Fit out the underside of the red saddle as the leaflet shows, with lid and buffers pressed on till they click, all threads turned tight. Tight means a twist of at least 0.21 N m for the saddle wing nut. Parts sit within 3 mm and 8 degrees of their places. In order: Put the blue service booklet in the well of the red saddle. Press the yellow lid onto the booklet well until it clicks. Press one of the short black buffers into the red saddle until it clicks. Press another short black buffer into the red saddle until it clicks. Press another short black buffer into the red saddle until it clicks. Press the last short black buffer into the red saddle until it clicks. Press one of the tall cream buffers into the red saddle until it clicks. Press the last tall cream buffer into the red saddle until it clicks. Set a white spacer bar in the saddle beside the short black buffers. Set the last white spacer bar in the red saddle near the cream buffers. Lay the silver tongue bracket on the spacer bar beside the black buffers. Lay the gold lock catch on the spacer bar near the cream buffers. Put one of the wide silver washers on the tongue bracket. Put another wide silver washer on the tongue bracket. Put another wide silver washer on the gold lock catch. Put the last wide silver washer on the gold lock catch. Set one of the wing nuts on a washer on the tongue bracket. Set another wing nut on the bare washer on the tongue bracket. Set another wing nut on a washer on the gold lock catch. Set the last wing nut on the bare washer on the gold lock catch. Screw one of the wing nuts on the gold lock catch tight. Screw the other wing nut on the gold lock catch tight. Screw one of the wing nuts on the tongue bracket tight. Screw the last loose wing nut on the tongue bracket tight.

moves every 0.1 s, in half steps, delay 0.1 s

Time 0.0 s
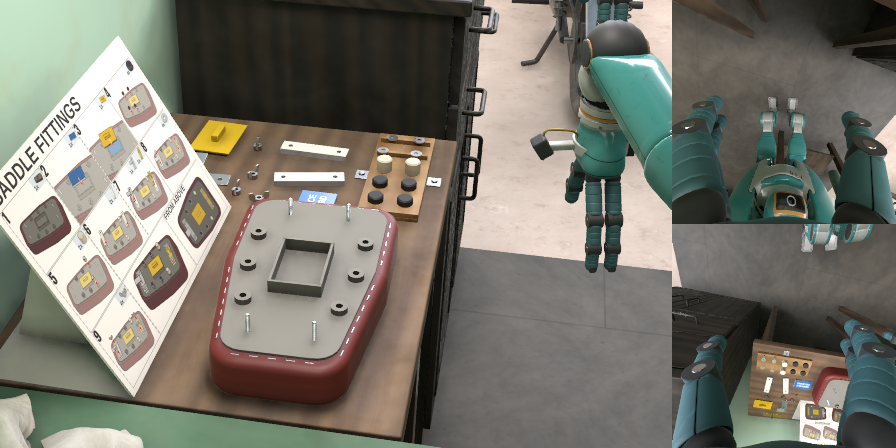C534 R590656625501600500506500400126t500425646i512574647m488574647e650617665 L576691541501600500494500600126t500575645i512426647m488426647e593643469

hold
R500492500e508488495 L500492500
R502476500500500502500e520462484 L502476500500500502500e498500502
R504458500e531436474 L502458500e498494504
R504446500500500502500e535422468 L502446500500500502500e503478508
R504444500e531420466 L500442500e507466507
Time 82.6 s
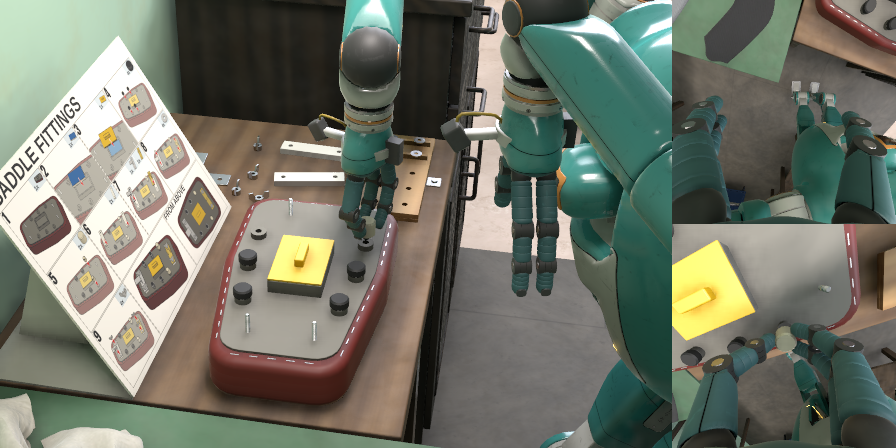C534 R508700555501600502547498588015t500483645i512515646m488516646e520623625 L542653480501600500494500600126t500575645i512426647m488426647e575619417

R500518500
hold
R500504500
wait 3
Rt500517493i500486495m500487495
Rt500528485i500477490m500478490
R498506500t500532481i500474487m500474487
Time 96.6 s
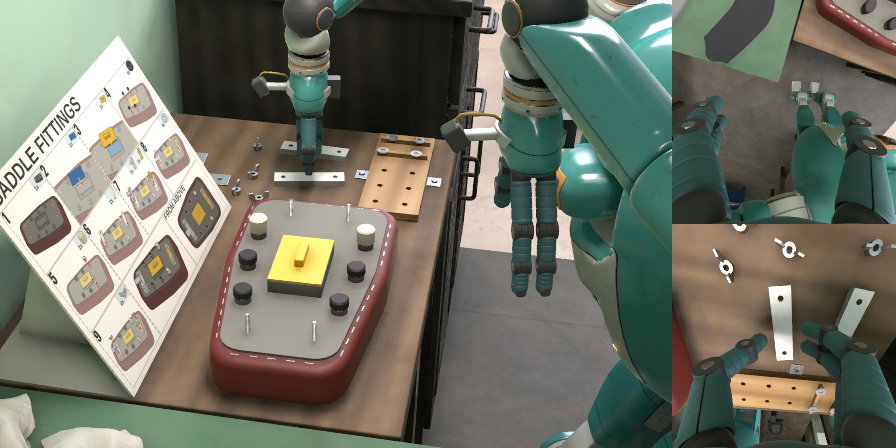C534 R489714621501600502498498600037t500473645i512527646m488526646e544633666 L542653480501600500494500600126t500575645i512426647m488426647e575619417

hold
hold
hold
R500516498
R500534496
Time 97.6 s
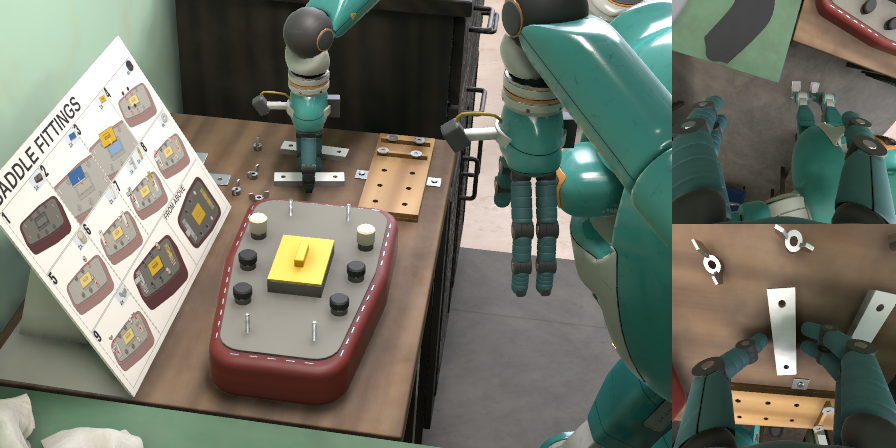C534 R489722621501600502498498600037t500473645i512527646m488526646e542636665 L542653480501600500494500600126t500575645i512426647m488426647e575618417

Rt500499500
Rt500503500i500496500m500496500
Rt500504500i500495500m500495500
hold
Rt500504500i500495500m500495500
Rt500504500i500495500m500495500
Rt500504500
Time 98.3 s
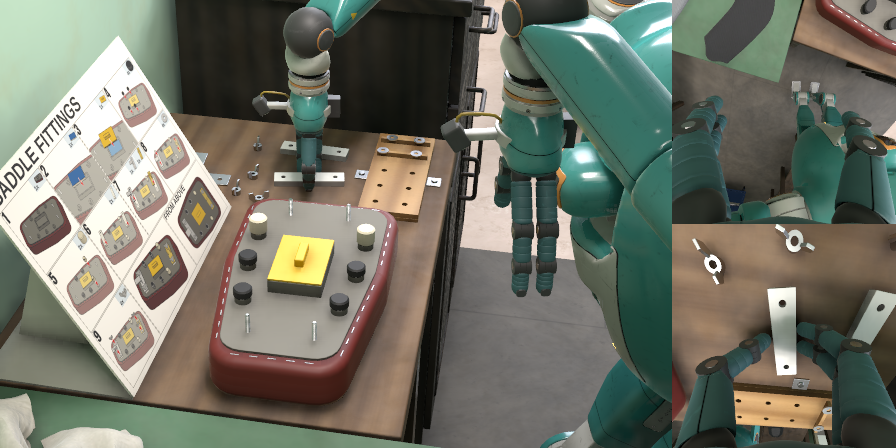C534 R489722621500600502498498600027t500477645i512521646m488521647e542636665 L542653480501600500494500600126t500575645i512426647m488426647e575618417

Rt500501500i500499500m500499500
Rt500506498i500496498m500496498
R500502500t500510496i500492497m500492497
Rt500512496i500491497m500491497
Rt500512496
Rm500491497
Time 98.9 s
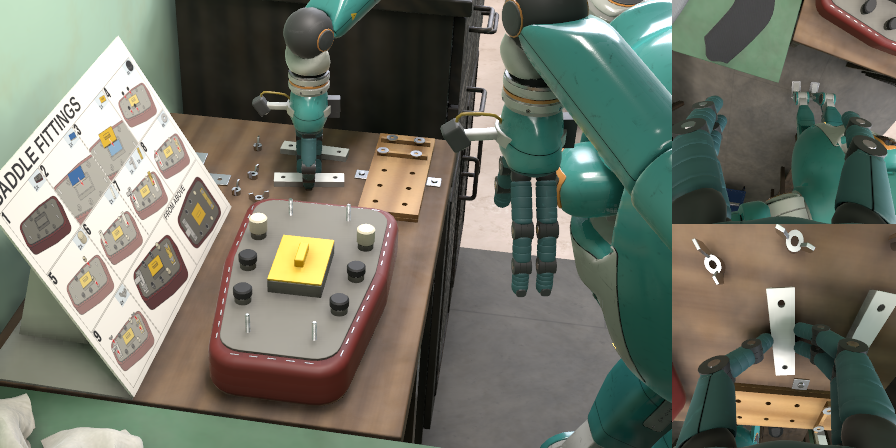C534 R489722621500600502498498600022t500480645i512518646m488518646e542636665 L542653480501600500494500600126t500575645i512426647m488426647e575618417

hold
Ri500491497
hold
R500496498
R499480488
R499460470498502500500
R498442444
R495434422500502500500e470472463
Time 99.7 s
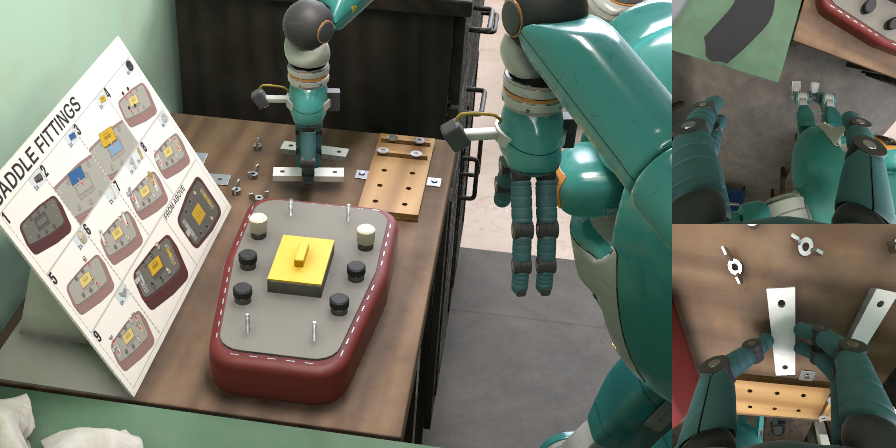C534 R489716616500600501499499600021t500480645i512518646m488518646e541635664 L542653480501600500494500600126t500575645i512426647m488426647e575618417

R494430410500504500500
R494430406500506498500
R495432400500506498500
R495438396500506500500
R494450392500506500500e460474426
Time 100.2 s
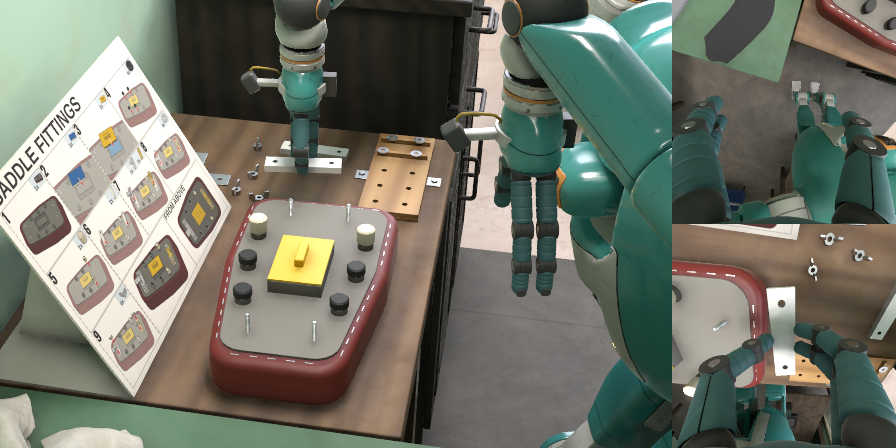C534 R487699594501600501503499600021t500480645i512518646m488518646e532628652 L542653480501600500494500600126t500575645i512426647m488426647e575618417

R494460388500506500500e458478414
R493472384500506500500e460486408
R491480382498506500500e463494403
R493494382500506498500e469500399
R493494380498506500500
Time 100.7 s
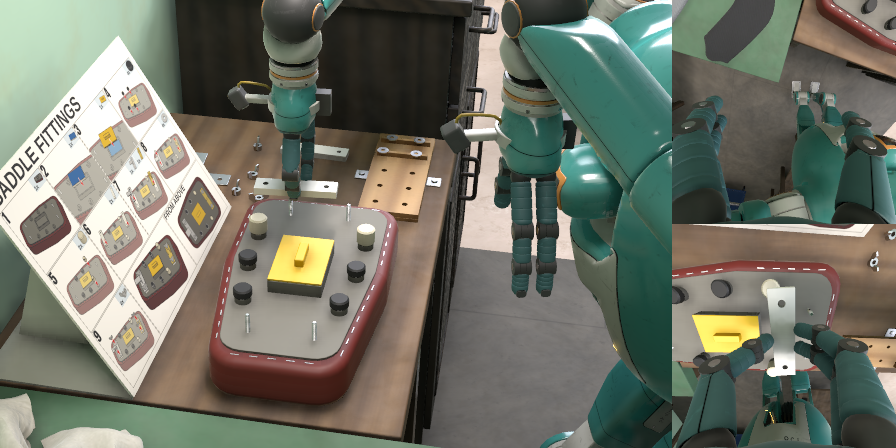C534 R485690563501600501508499600021t500480645i512518646m488518646e521624628 L542653480501600500494500600126t500575645i512426647m488426647e575619417

R493502380500506500500
R493502382500506500500
R493504382498506502500
R491512384498504502500
R492520394500504502500
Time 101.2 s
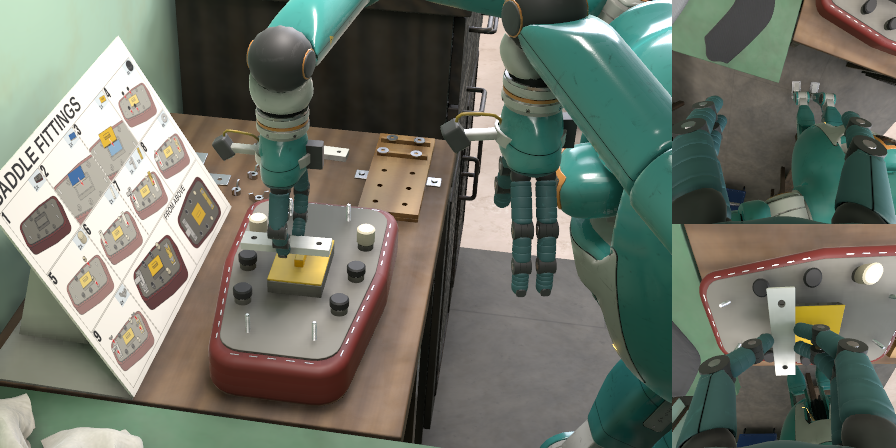C534 R483690528501600501514499599021t500480645i512518646m488518646e517626597 L542653480501600500494500600126t500575645i512426647m488426647e575618417

R494526408
R495526434498502500500
R497522458498502500500
R498512482
hold
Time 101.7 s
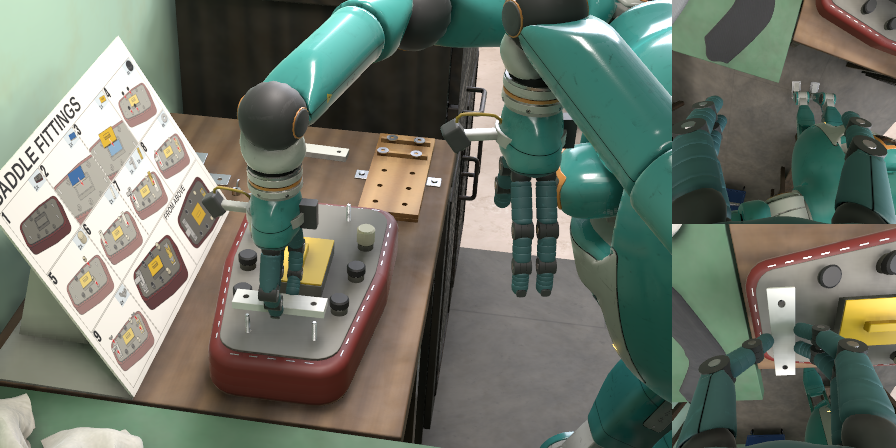C534 R482696509501600501517499599021t500480645i512518646m488518646e521634573 L542653480501600500494500600126t500575645i512426647m488426647e575618417

R498500500
hold
hold
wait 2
R500510502500498502500
R502520502
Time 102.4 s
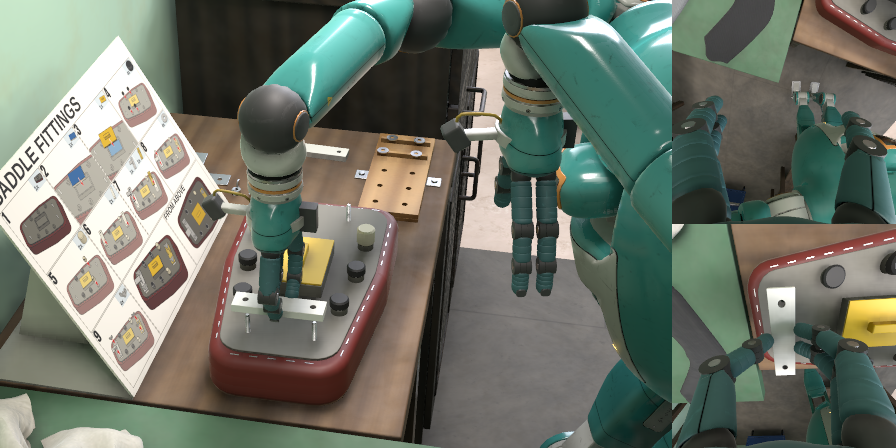C534 R482696509501600501516499599021t500480645i512518646m488518646e521634572 L542653480501600500494500600126t500575645i512426647m488426647e575618417

R502524502
R500522500502500500500
R500524500
R500526500
R500524500
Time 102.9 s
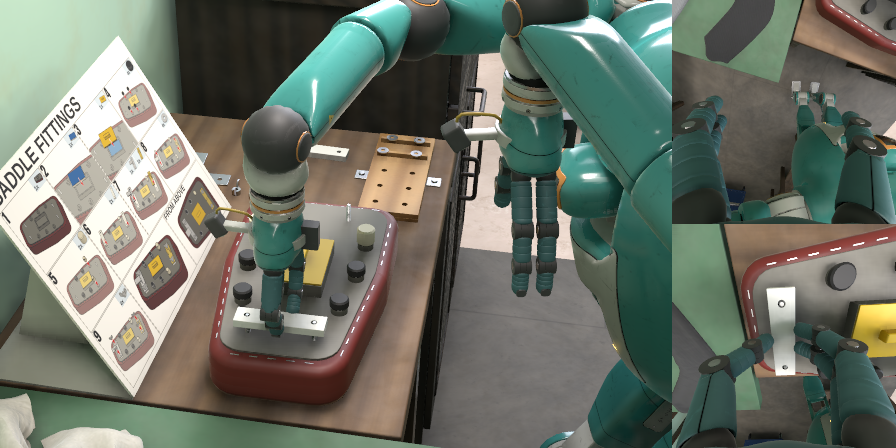C534 R482703509500600502516498599021t500480645i512518646m488518646e521637572 L542653480501600500494500600126t500575645i512426647m488426647e575618417

R500520500
R500512500
hold
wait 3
Rt500506498i500496499m500495499
R500500500t500499500i500499500m500499500
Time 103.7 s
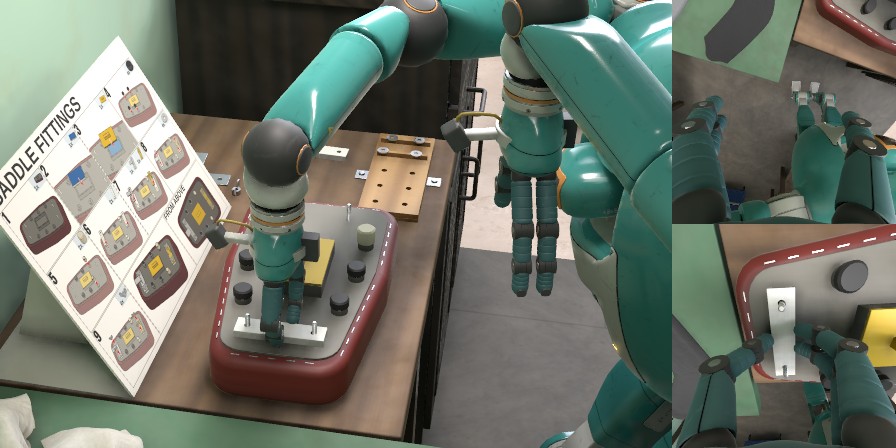C534 R482706509500600502516498599022t500480645i512519646m488518646e520639572 L542653480501600500494500600126t500575645i512426647m488426647e575618417

Rt500498500i500502500m500502500
R500496502t500497500i500503500m500503500
R502478516t500497500i500504500m500504500
R502458534t500495500i500506500m500506500
R503442564
R506438588i500504500m500504500e487440600
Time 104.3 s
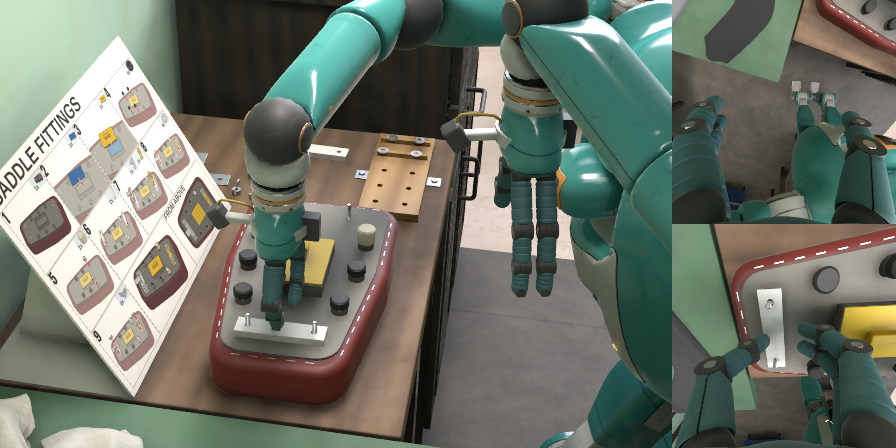C534 R483700514500600502516498599032t500475645i512524646m488524646e519636577 L542653480501600500494500600126t500575645i512426647m488426647e575618417

R506446608500502500500
R507460618
R508478624m500501500
R508488626500502498500
R508496628
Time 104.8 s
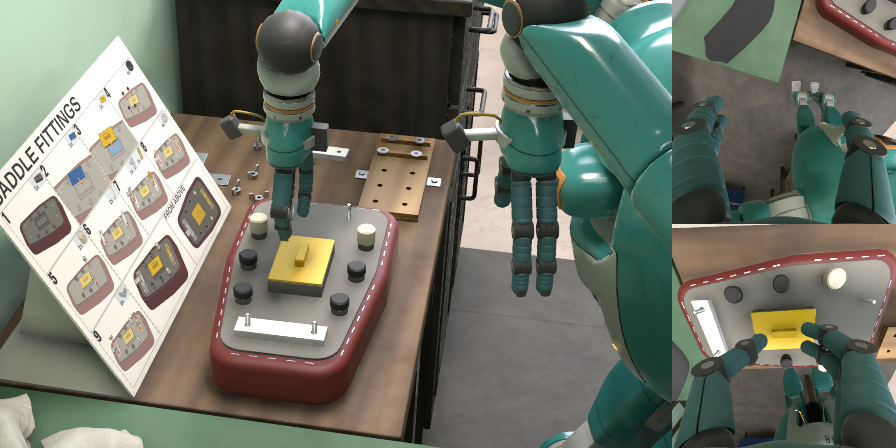C534 R484689541499600501517499599037t500473645i512527646m488526646e517624608 L542653480501600500494500600126t500575645i512426647m488426647e575618417

R508498628
R508500628502502500500t500499500e538492606
R508500626502504500500
R508502626
R508504626500502498500
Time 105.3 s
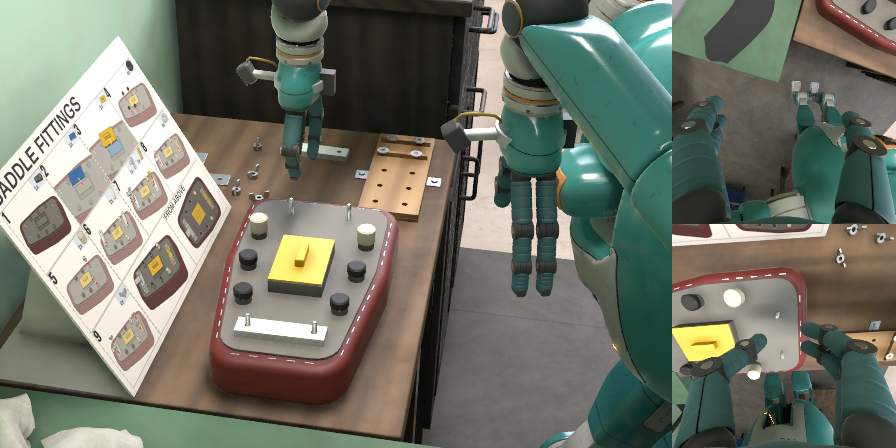C534 R486689579500600501519499598038t500472645i512527646m488527646e526622639 L542653480501600500494500600126t500575645i512426647m488426647e575619417

R508512626500502500500
R508522624500502500500e561508576
R507534622502502500500
R507546618502502500500
R506562610
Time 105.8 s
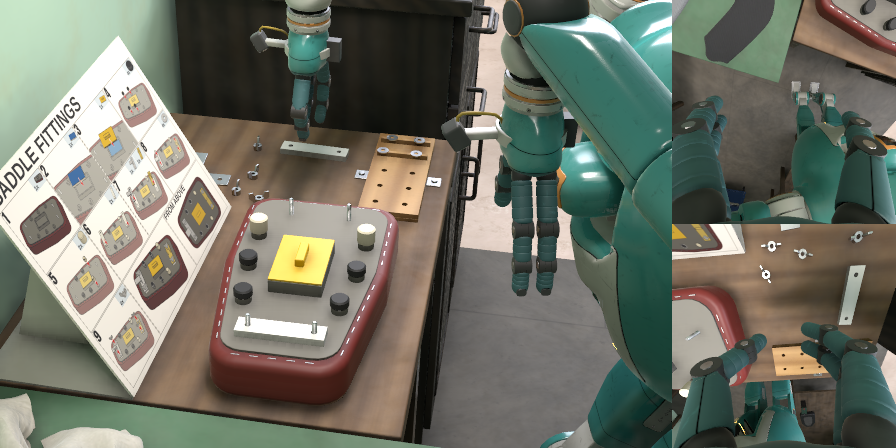C534 R489694613500600501521499598038t500472645i512527646m488527646e542625661 L542653480501600500494500600126t500575645i512426647m488426647e575618417

R505568604500502500500
R505568596
R505562586
R505548564502502500500
R502532540
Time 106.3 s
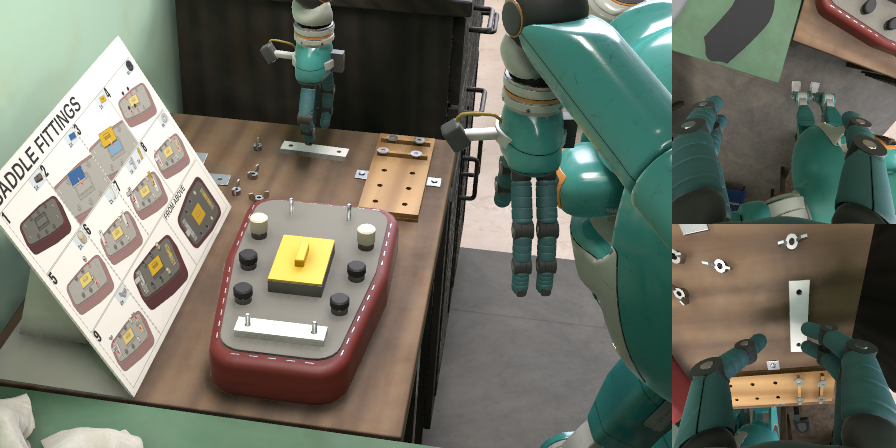C534 R490712639501600501522499598038t500472645i512527646m488527646e553631672 L542653480501600500494500600126t500575645i512426647m488426647e575618417

R500514518
R501504506
hold
hold
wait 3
R498516498
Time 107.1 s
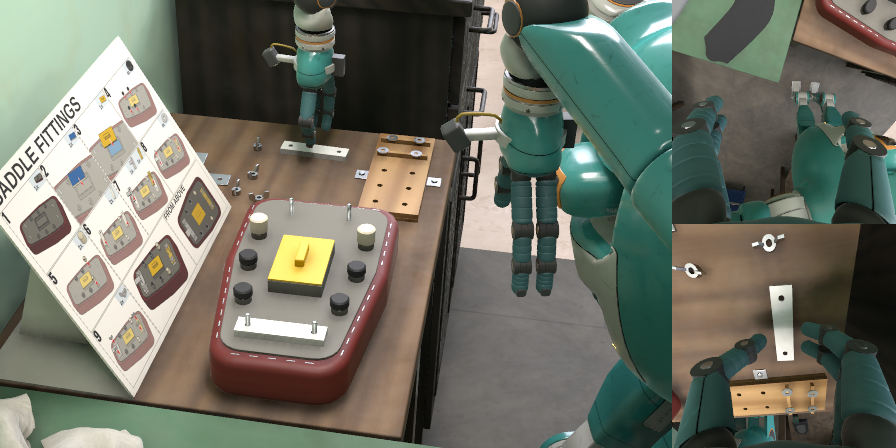C534 R491715642501600502523498597038t500472645i512527646m488527646e554633673 L542653480501600500494500600126t500575645i512426647m488426647e575618417

R498534498e487504495
R498538500
R498528500498500502500
R500516500
R502506500500500500500
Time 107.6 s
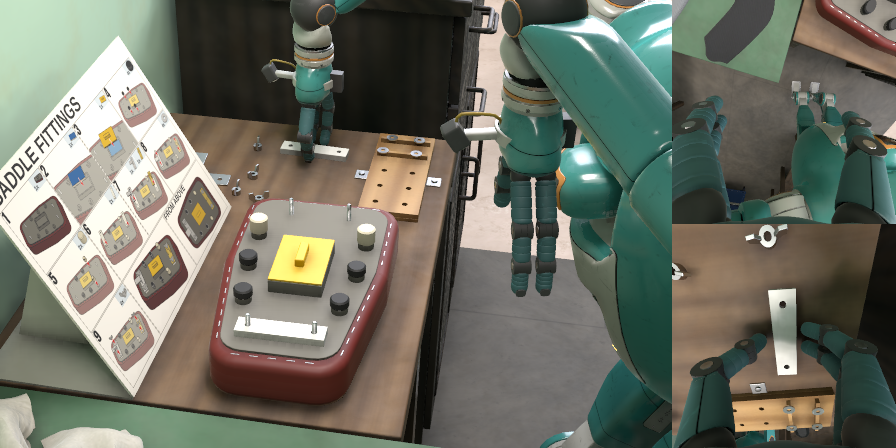C534 R490722642500600501523499597038t500472645i512527646m488527646e552634672 L542653480501600500494500600126t500575645i512426647m488426647e575619417

Rt500500501
hold
Rt500503501i500497501m500497501
Rt500505500i500496500m500491500
Rt500505500i500496500m500496500
R500504500t500506500i500495500m500495500
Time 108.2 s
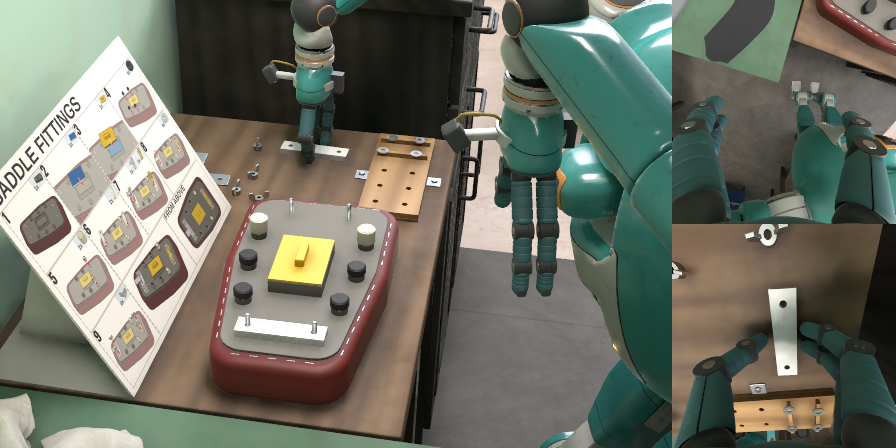C534 R490722642500600501523499597037t500473646i512526647m488526647e552634672 L542653480501600500494500600126t500575645i512426647m488426647e575619417

Rt500505500i500495500m500495500
Rt500505500i500495500
Rt500504498i500498499m500497499
Rt500510497i500495498m500495498
Rt500514495i500491497m500491497
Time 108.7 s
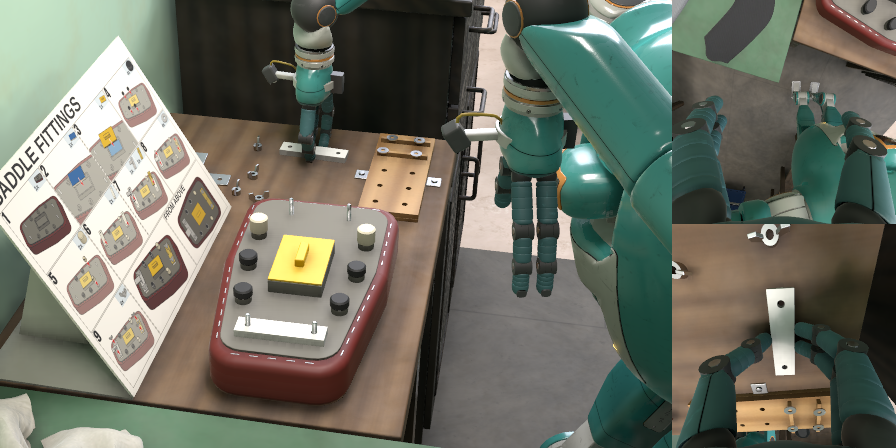C534 R490722642500600501523499597024t500478646i512519647m488519647e552634672 L542653480501600500494500600126t500575645i512426647m488426647e575619417

hold
Ri500491497m500491497
hold
hold
R500480486
R500454466
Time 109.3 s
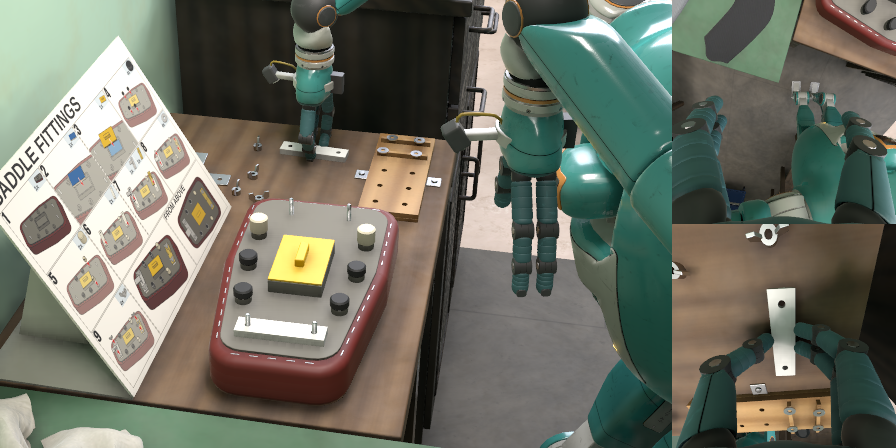C534 R490722642500600501523499597021t500480645i512519646m488518646e552634672 L542653480501600500494500600126t500575645i512426647m488426647e575619417

R501432437500498500500
R505426413
R503424399500496500500
R502426393e460470462
R504438387500496498500e453470453
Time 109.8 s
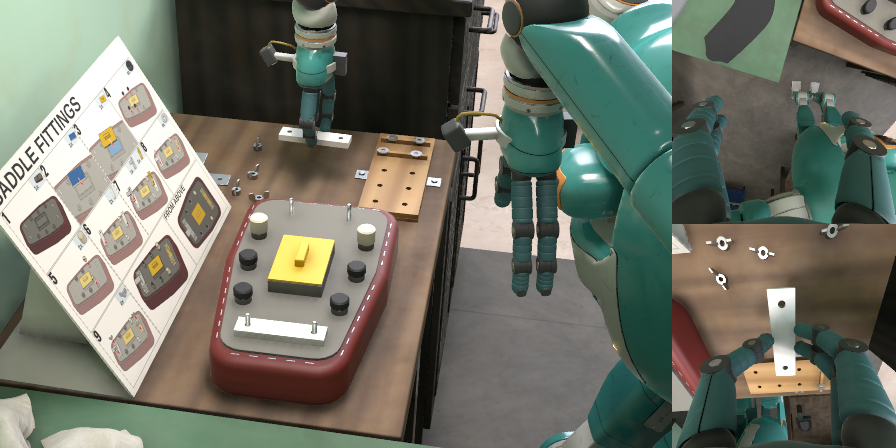C534 R491705624500600501521499598021t500480645i512519646m488518646e549630668 L542653480501600500494500600126t500575645i512426647m488426647e575619417

R505450379500496498500e446478444
R506472375500496498500e438486432
R504484373500496500500e437490424
R505500377e441492420
R504510389500498500500
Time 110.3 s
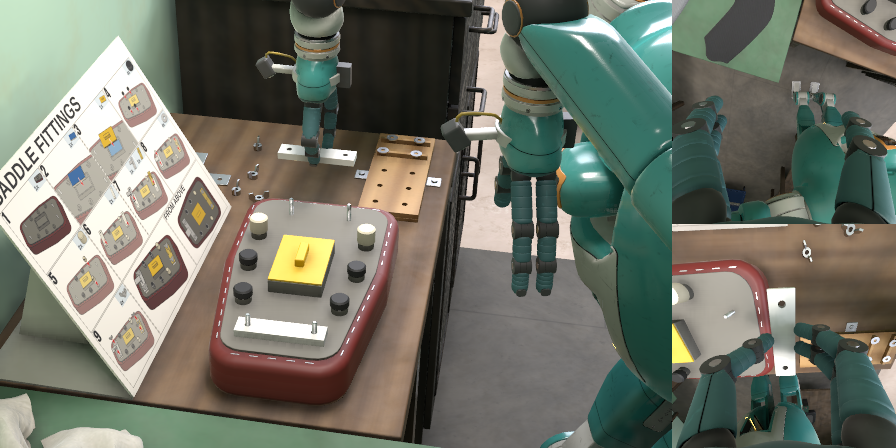C534 R492694592500600502517498598021t500480645i512519646m488518646e534624652 L542653480501600500494500600126t500575645i512426647m488426647e575618417

R503514417
R502516445
R501512476
R499504494
hold
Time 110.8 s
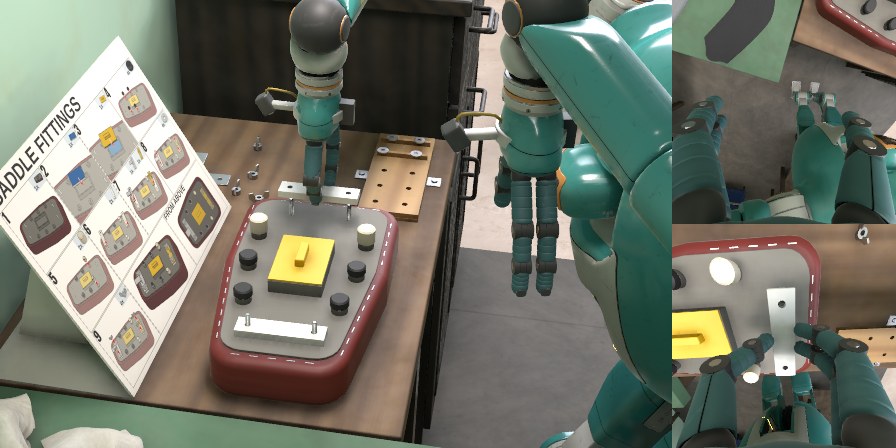C534 R493697572500600502517498599021t500480645i512519646m488518646e524625638 L542653480501600500494500600126t500575645i512426647m488426647e575619417

hold
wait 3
R502512502500498498500
R504524504
R502530502502498500500
R500528500
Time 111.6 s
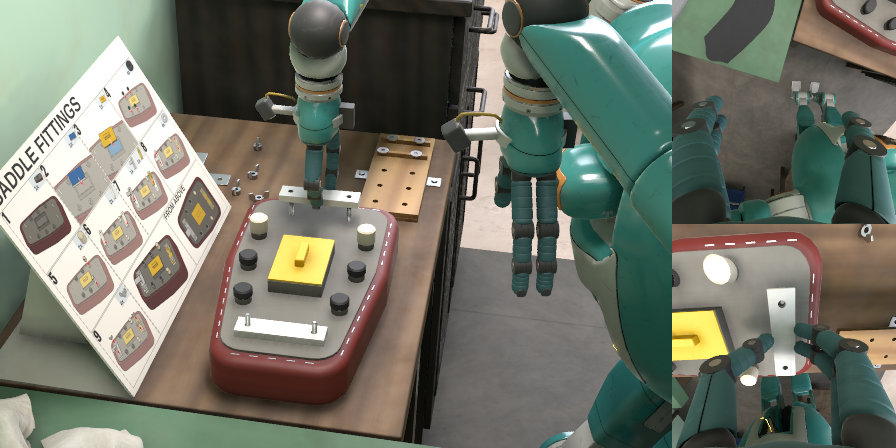C534 R493700572501600502516498599021t500480645i512519646m488518646e524626638 L542653480501600500494500600126t500575645i512426647m488426647e575619417

R500528500
R500526500
R500516500
hold
hold
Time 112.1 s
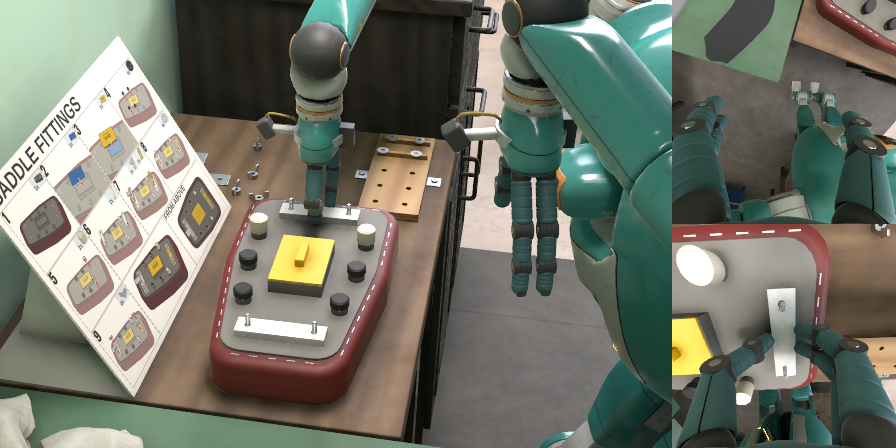C534 R493706572501600502515497599021t500481645i512519646m488519646e523629637 L542653480501600500494500600126t500575645i512426647m488426647e575619417

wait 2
Rt500506499i500495499m500495499
R500502502t500501500i500499500m500499500
R500500502t500498500i500502500m500502500
R498498504500498500500t500497500i500503500m500503500
R495482513500492500500t500496500i500504500m500504500
R491464527500482500500t500494500i500506500m500507500
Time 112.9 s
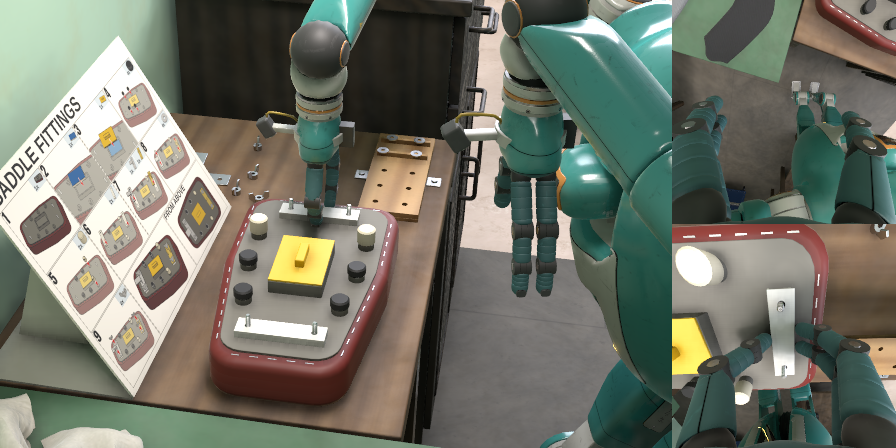C534 R493706573500600502515498599026t500478645i512520646m488520646e523629638 L542653480501600500494500600126t500575645i512426647m488426647e575619417

R478458557500456502500t500494499i500506500
R467464584500430504500t500496500e536490556
R464478594498414504500e539500560
R464490594498406502500m500501500e538506556
R464500593498404502500i500501500m500501500
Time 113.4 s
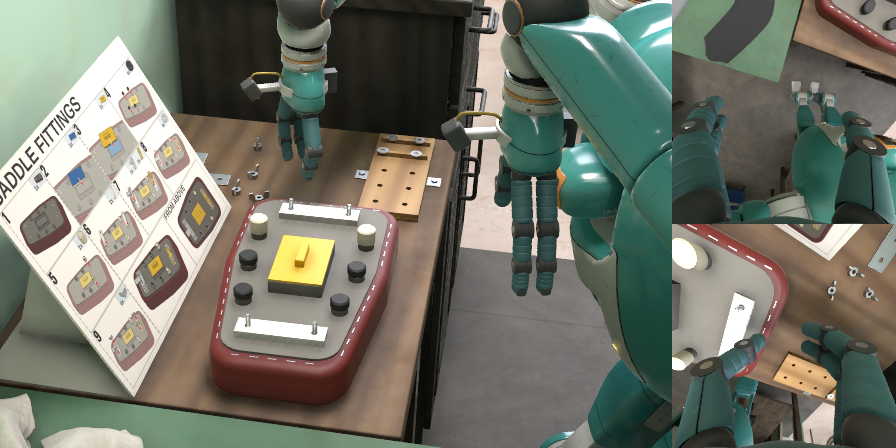C534 R486697589498600501467498595039t500471645i512527646m488527646e530627649 L542653480501600500494500600126t500575645i512426647m488426647e575618417

R464498591496402504500
R464506593498406502500
R462506595498412502500
R467512582498428500500
R475518565498448500500
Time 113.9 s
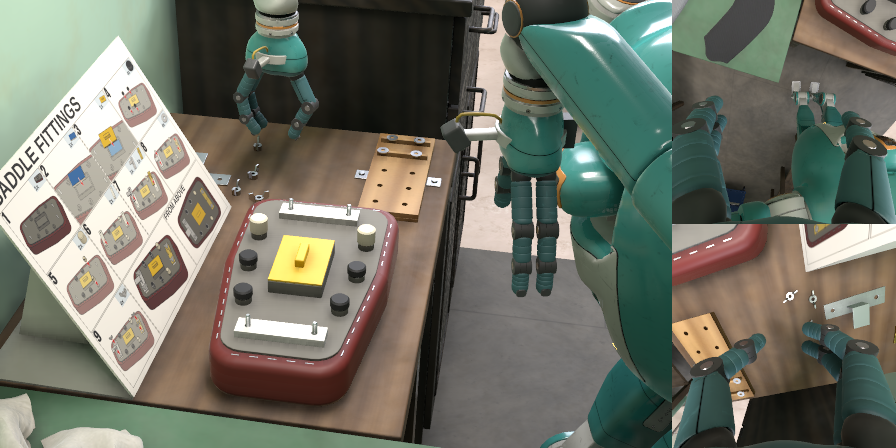C534 R476698616499600495405500531040t500471645i512528646m488528646e538631660 L542653480501600500494500600126t500575645i512426647m488426647e575618417

R484514540500470502500
R494506517
hold
hold
B502500500
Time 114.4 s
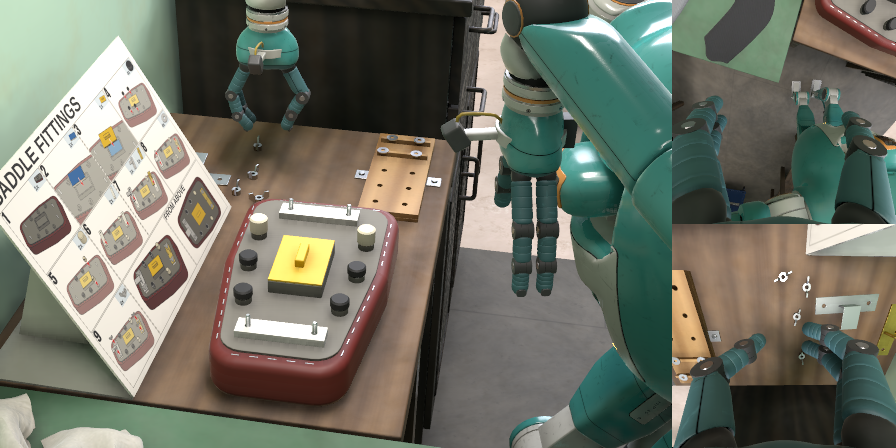C534 R473700623499600495401500513040t500471645i512528646m488528646e539634662 L542653480501600500494500600126t500575645i512426647m488426647e575618417

B512498500
B527495500
B541492499
B550491499
B550491500
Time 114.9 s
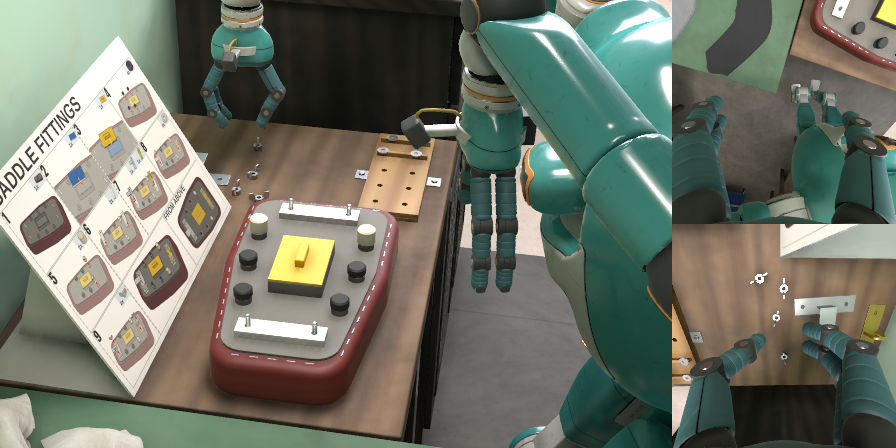C534 R461700625499600495401499513040t500471645i512528646m488528646e529634663 L530653481501600500494500600126t500575645i512426647m488426647e565618418

B541493500
B527495500
hold
hold
hold
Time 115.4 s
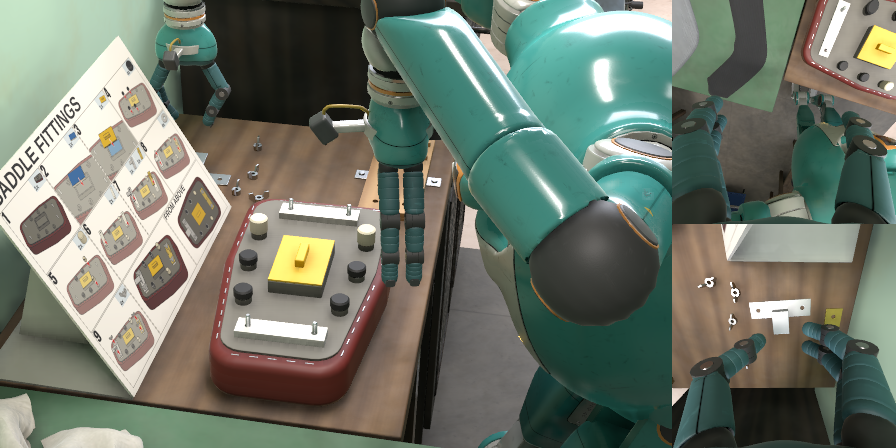C534 R444701627500600495401500513040t500471645i512528646m488528646e510634666 L512653483501600500494500600126t500575645i512426647m488426647e546618421

hold
hold
hold
hold
hold
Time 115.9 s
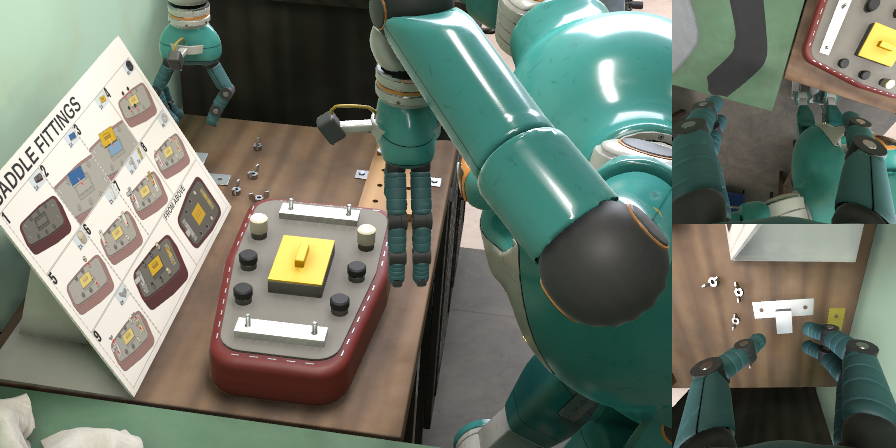C534 R445700627499600495401500513040t500471645i512528646m488528646e511634666 L514653483501600500494500600126t500575645i512426647m488426647e547618421

hold
hold
R500524500
R500548500
R500556500
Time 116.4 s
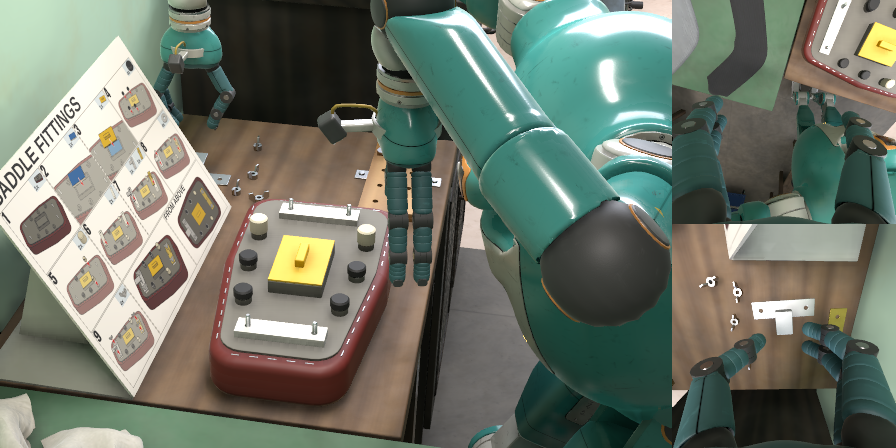C534 R445703627499600495401500513040t500471645i512528646m488528646e511635666 L514653483501600500494500600126t500575645i512426647m488426647e547618421

R500546500
R500526498
R500508498
hold
hold
hold
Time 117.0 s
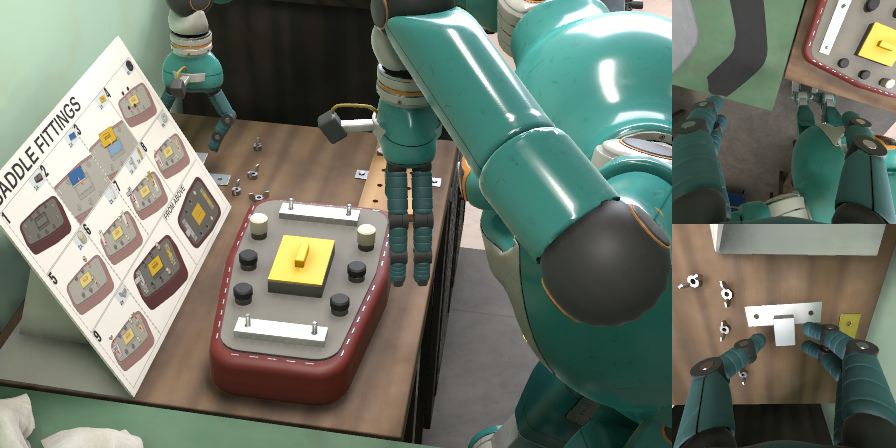C534 R445711627499600495401500513040t500471645i512528646m488528646e510638665 L514653483501600500494500600126t500575645i512426647m488426647e547618421

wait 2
R500516500500500498500
R500532500
R500538500
R500530500
R500518500
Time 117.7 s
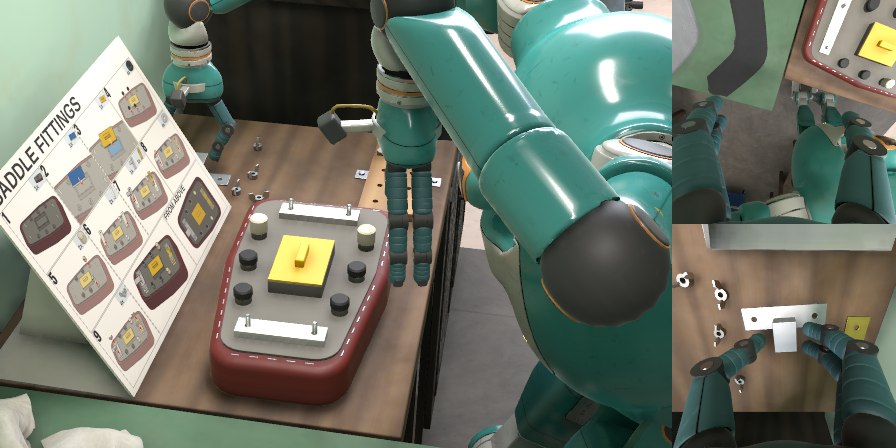C534 R445717627500600495401501513040t500471645i512528646m488528646e509641665 L514653483501600500494500600126t500575645i512426647m488426647e547618421

hold
hold
Rt500504500i500496500m500496500
Rt500507500i500493500m500494500
Rt500504499i500497499m500497499
Rt500502500i500498500m500498500
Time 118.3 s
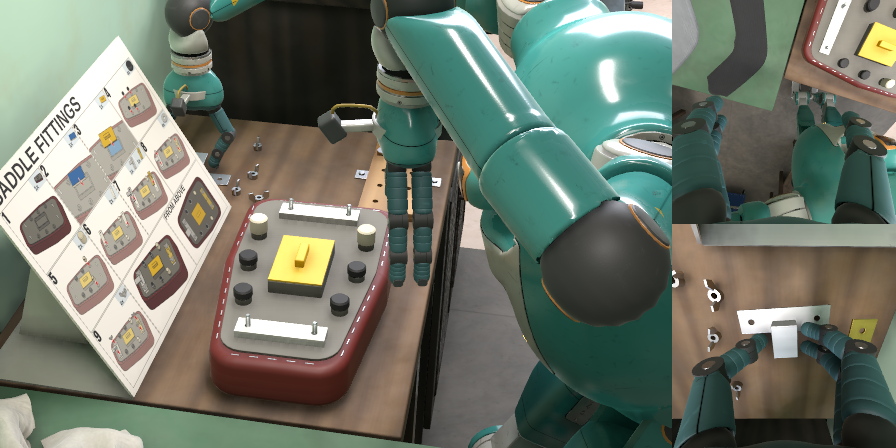C534 R445719627500600495401501513035t500474645i512525646m488525646e509642665 L514653483501600500494500600126t500575645i512426647m488426647e547618421

Rt500505500i500496500m500496500
Rt500504501m500497501
Rt500504500m500496500
Ri500499500m500499500
Rt500508497i500494498m500494498
Rt500514495i500490497m500490497
Rt500516494i500488496m500488496
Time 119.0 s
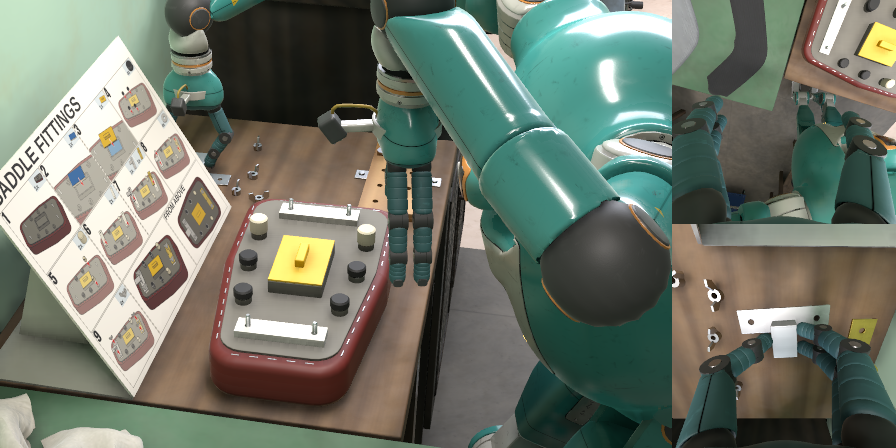C534 R445719627500600495401501513024t500480645i512521646m488521646e509642665 L514653483501600500494500600126t500575645i512426647m488426647e547618421

Rt500516494i500487496m500487496
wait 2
R510474495500504500500
R521446488498512500500
R542422475498530500500
R562414463500552500500e534448518
R570414444500568500500
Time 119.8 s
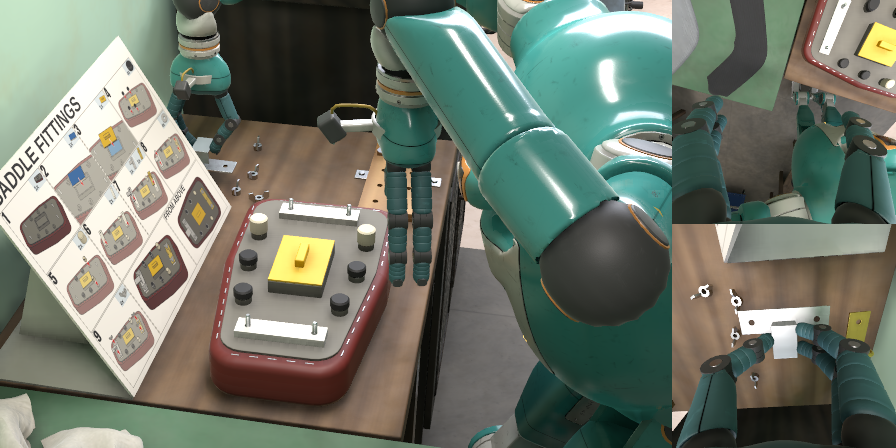C534 R448711625499600494402500520023t500481645i512520646m488520646e512637668 L514653483501600500494500600126t500575645i512426647m488426647e547618421

R567422428500578498500
R555440413500584498500
R542456405500588500500
R533470398500590500500e459474452
R529478394498592498500e451474439
